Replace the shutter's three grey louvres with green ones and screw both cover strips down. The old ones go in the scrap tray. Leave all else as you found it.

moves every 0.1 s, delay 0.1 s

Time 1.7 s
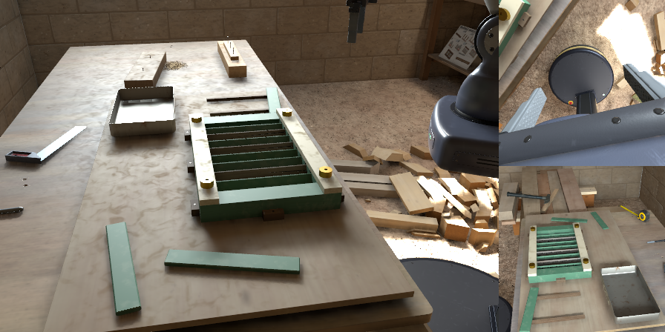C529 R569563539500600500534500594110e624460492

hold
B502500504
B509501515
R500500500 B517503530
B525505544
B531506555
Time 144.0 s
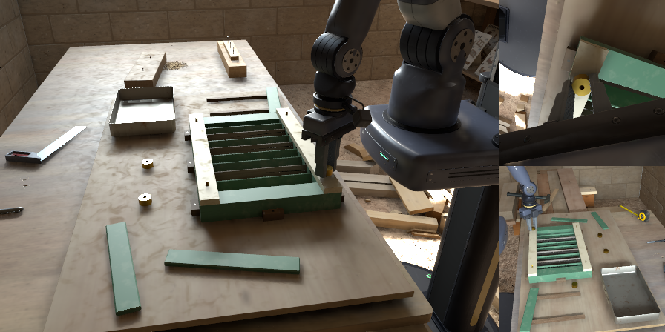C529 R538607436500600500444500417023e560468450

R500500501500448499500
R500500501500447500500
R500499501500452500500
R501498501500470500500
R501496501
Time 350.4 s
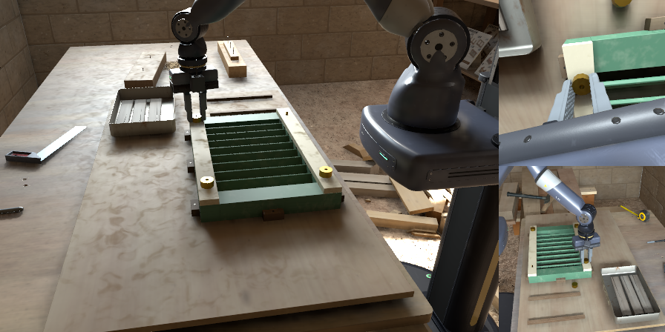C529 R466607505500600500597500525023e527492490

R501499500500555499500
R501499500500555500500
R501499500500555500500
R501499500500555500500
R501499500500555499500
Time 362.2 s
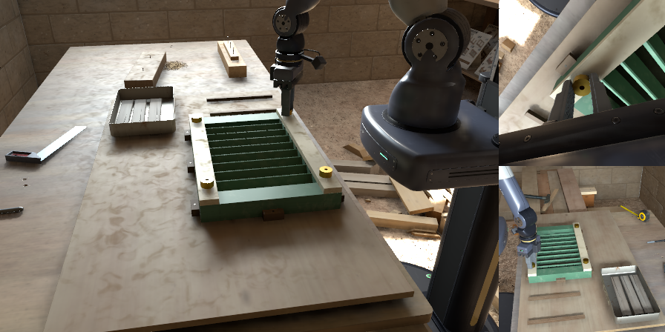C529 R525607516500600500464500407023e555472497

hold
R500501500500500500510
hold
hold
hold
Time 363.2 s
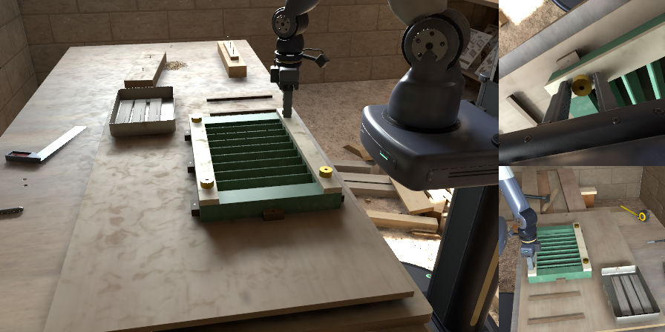C529 R524607516500600500517500402033e554472497

R500499500499444500500
R500500500499444500500
R501500500500445500500
R501500499500445500500
R500499500500444500500
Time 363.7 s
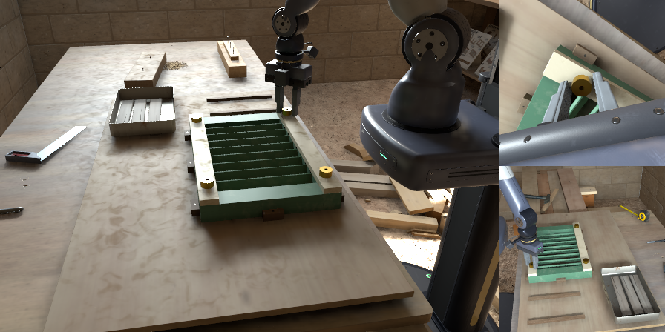C529 R525607515500600500594500466033e554472497

R500500500499444500500
R500500500499444500500
R500499500500444500500
R500499500500443500500
R501500500499445500500
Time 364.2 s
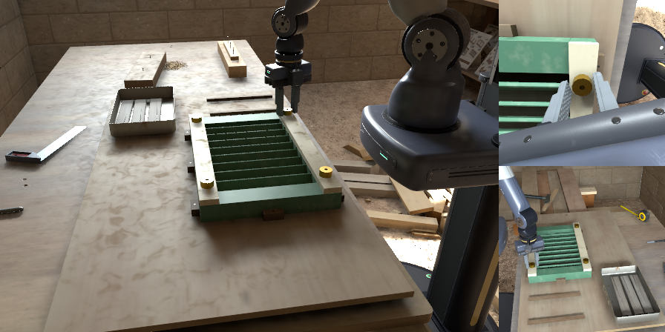C529 R524607515500600500576500565033e554472497

R501500500499445500500
R500499500500444501500
R500499500500444501500
R501500500500443500500
R500500500500445500500
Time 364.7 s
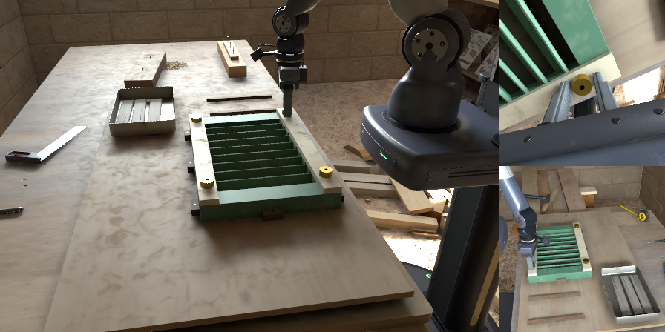C529 R525607516500600500483500598033e555472497

R500500500500444500500
R500499500500444500500
R501499500500443500500
R500500500500445500500
R500500500500444500500
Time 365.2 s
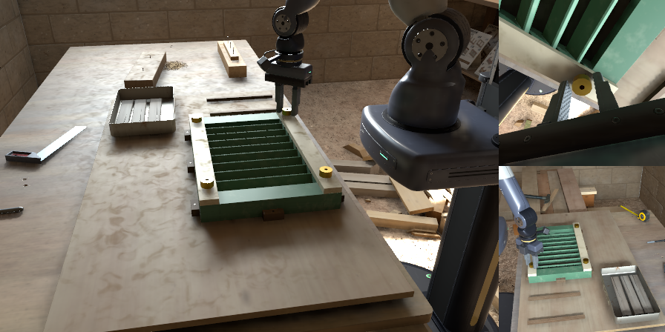C529 R524607516500600500406500534033e555472497

R500499500499445500500
R501499500499448500500
R501500500500468500500
R501500500500488500500
hold
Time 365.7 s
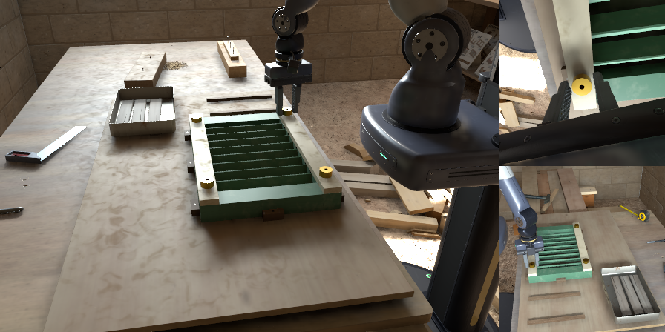C529 R524607516500600500407500464033e555472497

R500500500500500501467
hold
hold
hold
hold
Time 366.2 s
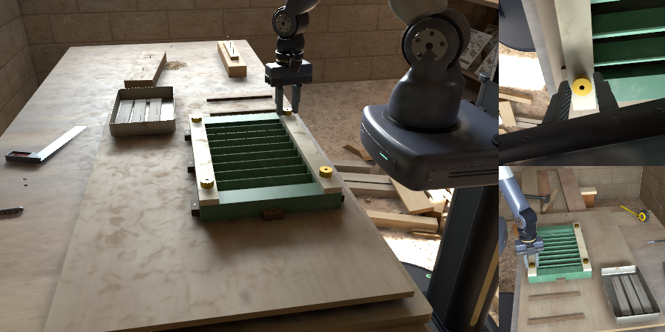C529 R524607516500600500407500464028e555472497

hold
R500499500500504500500
R500499500500524500500
R500499500500544500500
R500499500500553499500
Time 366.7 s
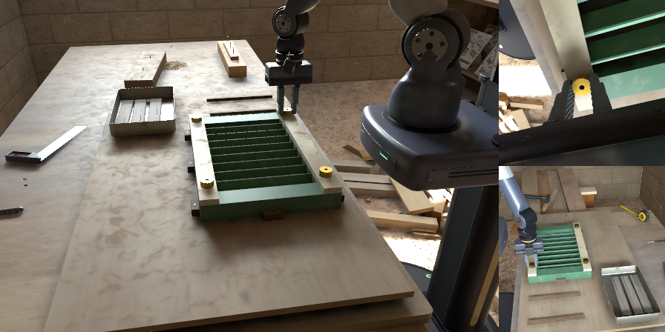C529 R524607516500600500400500498023e555472497

R500499500500555499500
R500499500500557499500
R501499500500557499500
R501499500500556499500
R501499500500556499500
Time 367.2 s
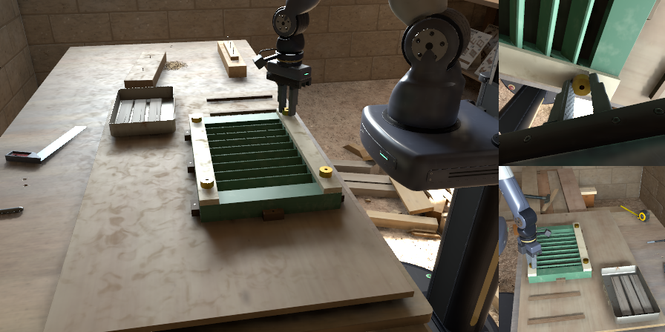C529 R524607516499600500439500579023e555472497

R501499500500556499500
R501499500500556499500
R501499500500556499500
R501499500500557499500
R501499500500556499500
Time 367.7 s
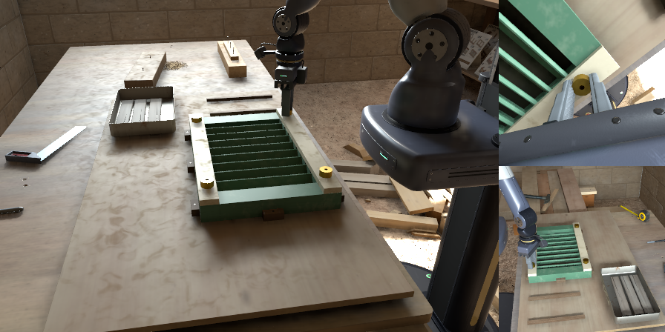C529 R524607516499600500548500588023e555472497

R501499500500555499500
R501499500500556499500
R501499500500556499500
R501499500500556499500
R500499500500556499500
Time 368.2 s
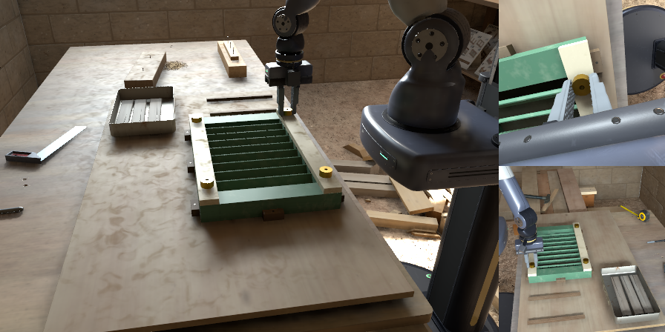C529 R524607516500600500600500502023e555472497

R500499500500556499500
R500499500500556499500
R500499500500556500500
R500499500500556500500
R500499500500556499500
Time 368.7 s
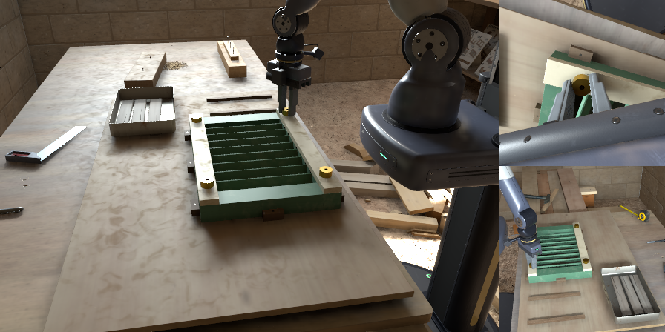C529 R524607516500600500552500415023e555472497

R500499500500556499500
R500499500500555500500
R500499500500553500500
R500499500500533500500
hold
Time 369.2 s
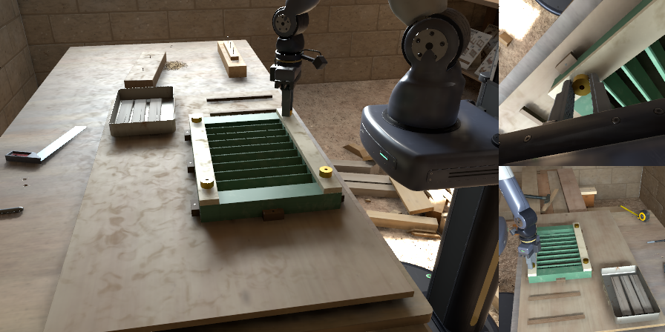C529 R524607516500600500465500406023e554472497

hold
R500499500500500500500
hold
R500499500500500500510
hold
hold
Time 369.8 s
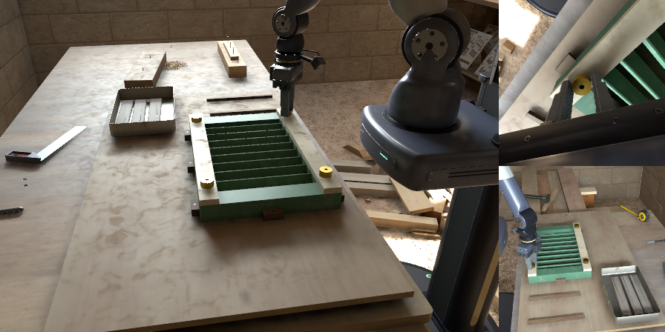C529 R524607516500600500464500407033e555472497

hold
R501500499500496500500
R501500500500477500500
R501500500500456500500
R500500500500446500500
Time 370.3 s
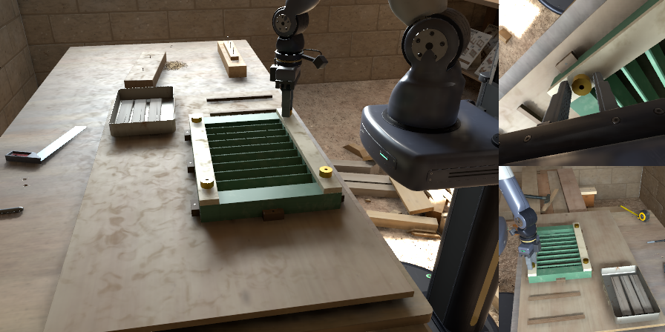C529 R524607516500600500497500400033e555472497

R500500500500445500500
R500500500500444500500
R501500500500445500500
R501499500499445500500
R500499500499445500500
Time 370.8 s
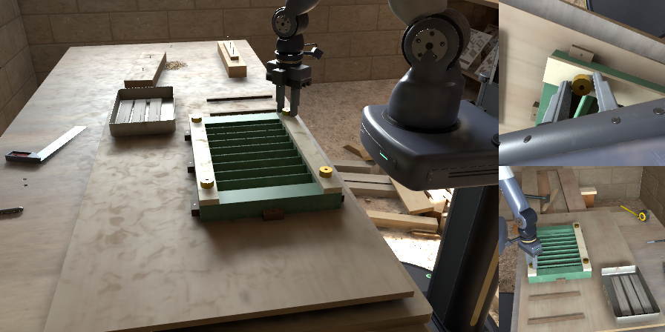C529 R525607516500600500584500446033e554472497

R500500500500443500500
R501500500500444500500
R501500500500444500500
R500499500499444500500
R500499499499444500500
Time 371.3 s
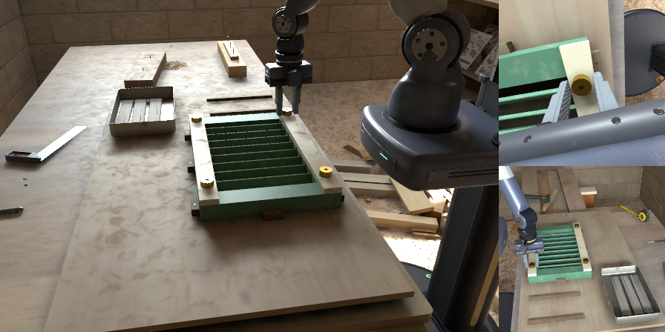C529 R524607516500600500588500547033e554472497

R500500500500444500500
R501500500500444500500
R501500500500444500500
R500500500499444500500
R500500500499444500500
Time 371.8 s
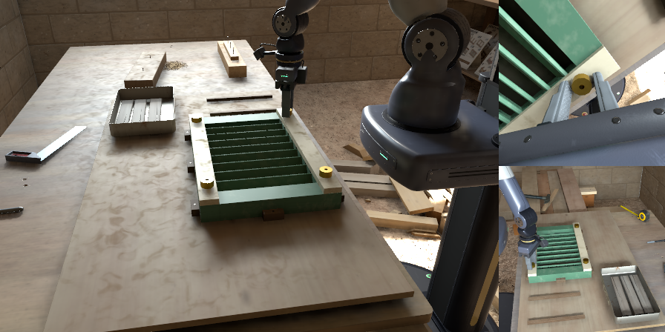C529 R524607515500600500504500600033e554472497

R500499500500443501500
R501499500500443501500
R500500500500444500500
R500500500500444500500
R500500500500443500500
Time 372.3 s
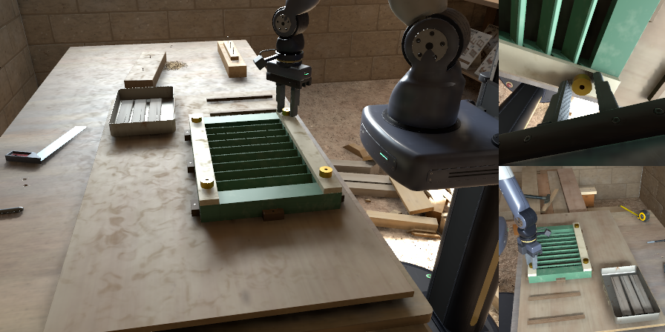C529 R524607516500600500415500553033e554472497

R501499500500444500500
R500499500500444500500
R500500500500448500500
R500500500500468500500
R501500500500488500500
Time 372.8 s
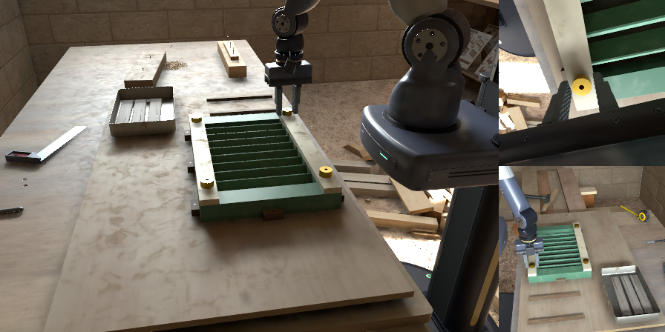C529 R524607516500600500406500467033e554472497

hold
R500500500500500500467
hold
hold
hold
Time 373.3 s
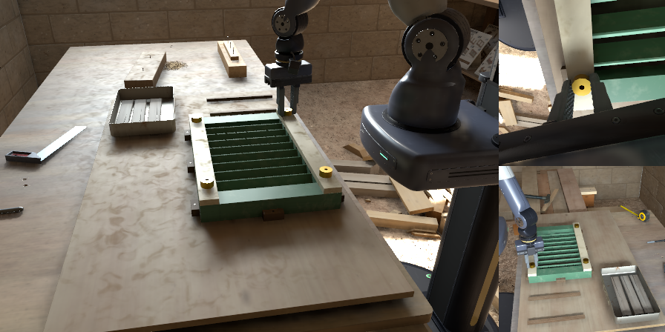C529 R524607516500600500407500464023e554472497

R500499500500504500500
R500499500500524500500
R500499500500545500500
R500499500500554500500
R500499500500555500500
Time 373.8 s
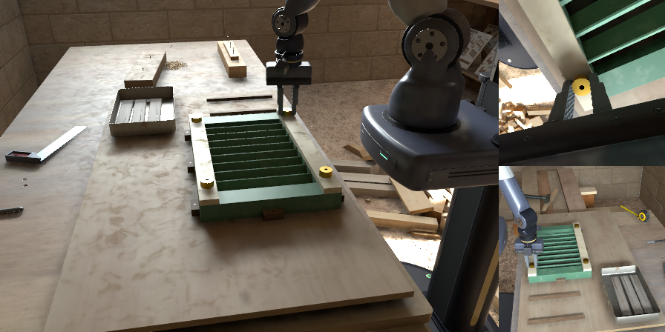C529 R524607516500600500402500518023e554472497

R500499500500556500500
R500499500501556500500
R500499500501556500500
R500499500500555500500
R500499500500557500500
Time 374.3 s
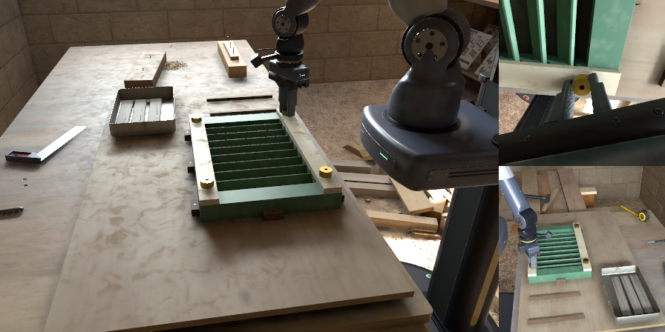C529 R524607516500600500466500594023e554472497

R501499500500557500500
R501499500500556500500
R501499500500555499500
R500499500500555499500
R500499500501556499500
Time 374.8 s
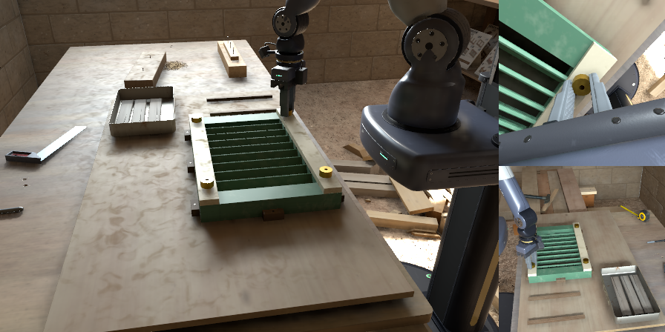C529 R524607516500600500564500577023e554472497

R500499500501557499500
R501499500500557500500
R501499500500556500500
R501499500501556499500
R501499500501556499500
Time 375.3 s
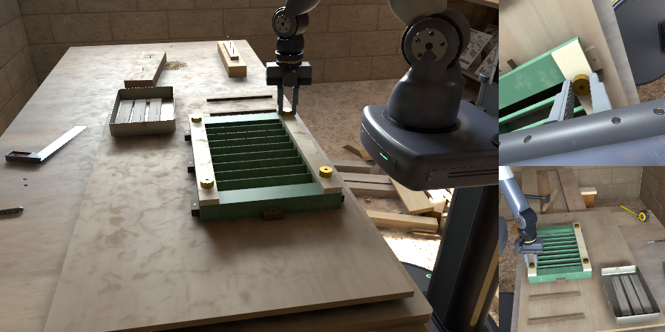C529 R524607516500600500598500482023e554472497

R501499500500556500500
R501499500500555500500
R501499500500555499500
R501499500500556499500
R501499500500556499500
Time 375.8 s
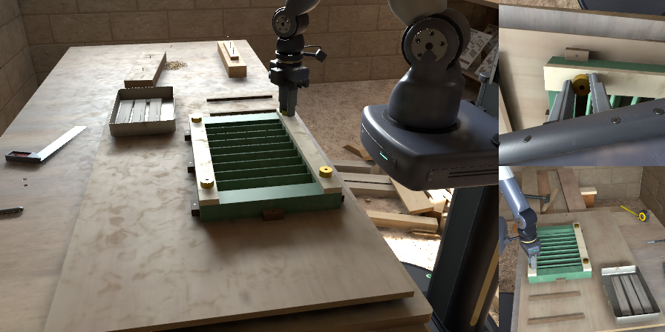C529 R524607516500600500533500406023e554472497

R501499500500555499500
R501499500500551499500
R501499500500532499500
R501499500500512499500
hold
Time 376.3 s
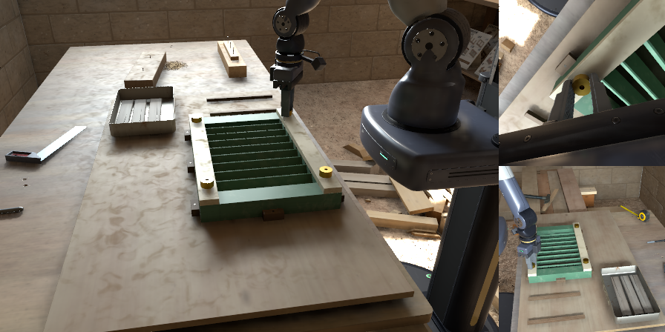C529 R524607516499600500464500407023e554472497

hold
R501499500500500499510
hold
hold
R500500500500500500500
R500500499500496500500
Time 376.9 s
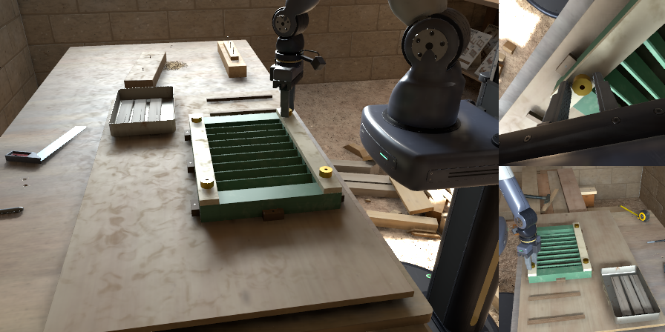C529 R525607516500600500464500407033e554472497

R500500499500477500500
R500500500500456500500
R501500500500445500500
R501500500499444500500
R500499500499444500500
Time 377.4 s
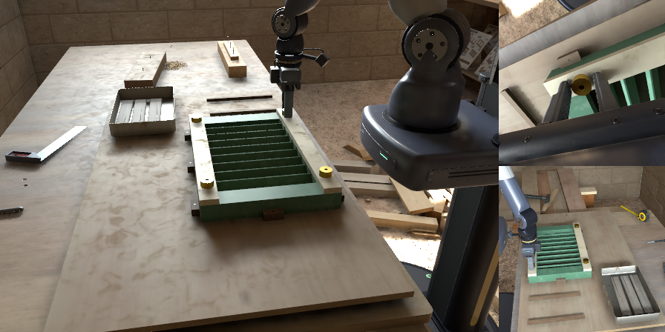C529 R525607515500600500528500404033e554472497

R500499500500444501500
R500500500500444501500
R501500500500443500500
R500500500500444500500
R500499500499445500500
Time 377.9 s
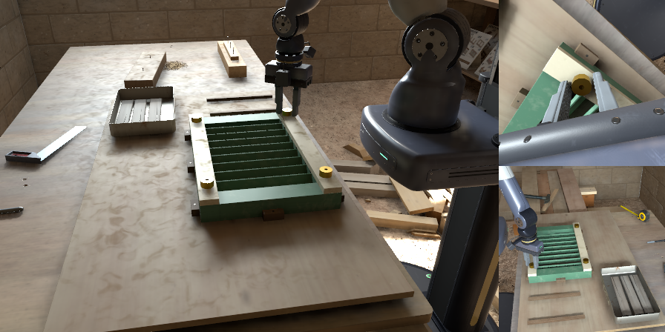C529 R525607515500600500597500476033e554472497

R500499500499444500500
R501500500500445500500
R501500500500444500500
R500500500500444500500
R500500500500444500500
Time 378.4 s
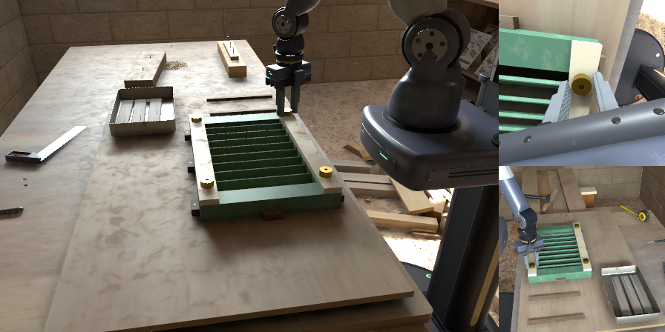C529 R524607516500600500570500572033e554472497

R500500500500444500500
R500499500499444500500
R500499500499444500500
R501500500500444500500
R501500500500444500500
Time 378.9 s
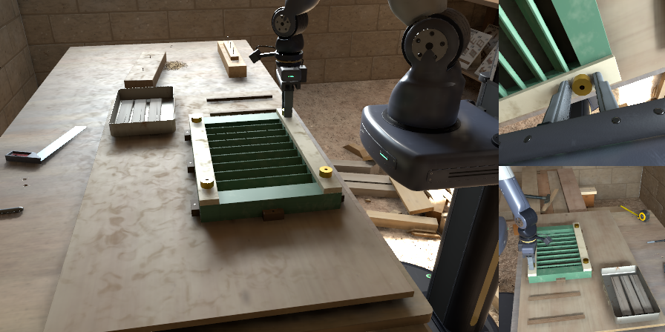C529 R524607516500600500473500596033e554472497

R501500500500443500500
R500500500500444501500
R500499500499443501500
R500499500500445500500
R500500500500444500500
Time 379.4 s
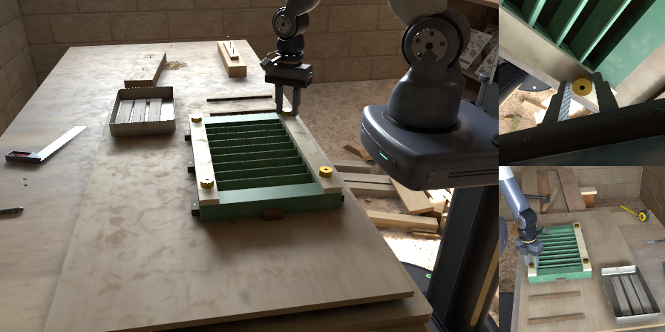C529 R524607516500600500403500525033e554472497

R501500500500447500500
R501500500500467500500
R500499500500489500500
hold
R500500500500500500467
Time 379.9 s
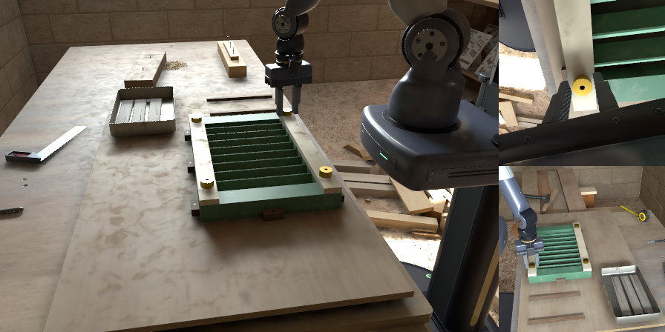C529 R524607516500600500406500465033e554472497

hold
hold
hold
R500499500500504500500
R500499500500523500500
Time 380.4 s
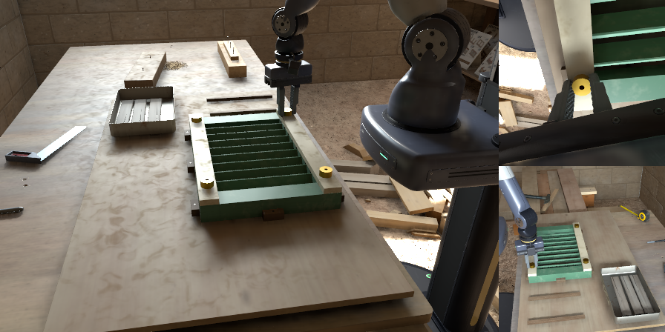C529 R524607516500600500406500465023e554472497

R500499500500544500500
R500499500500555500500
R500499500500557500500
R501499500501556500500
R501499500501556500500
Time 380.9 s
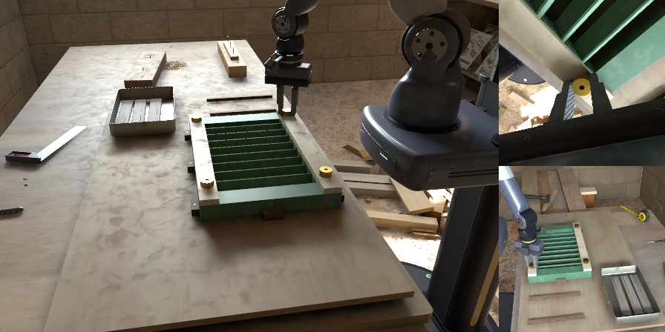C529 R524607516500600500412500548023e554472497

R501499500500556500500
R501500500500555500500
R501499500500555499500
R501499500500556499500
R501499500500557499500
